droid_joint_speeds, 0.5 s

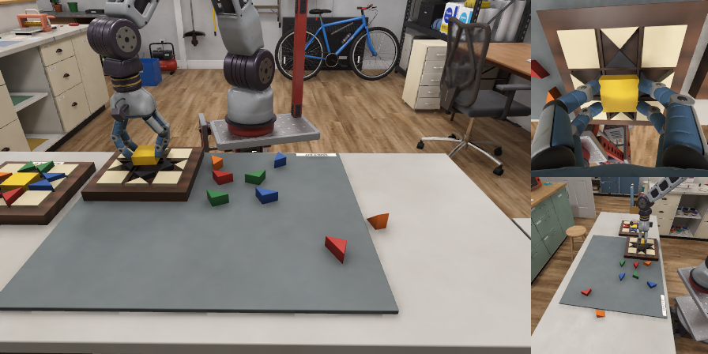R joints 48 18 118 1 49 57, 604 -324 82, -4 7 -100, -28 -96 -6, 51, tips 19 -34 146, 18 34 146, -18 33 147, -18 -34 146. Torso joints 345. Camera 1404 -242 443, -83 22 -50, 26 97 0

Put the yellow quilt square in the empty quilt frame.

[0.01, 0.03, 0.05, 0.03, -0.11, -0.04, 0.71, 0.000, 0.000, 0.000, 0.000, 0.000, 0.000, 0.000, 0.000, 0.000, 0.000, 0.000, 0.000, 0.000]
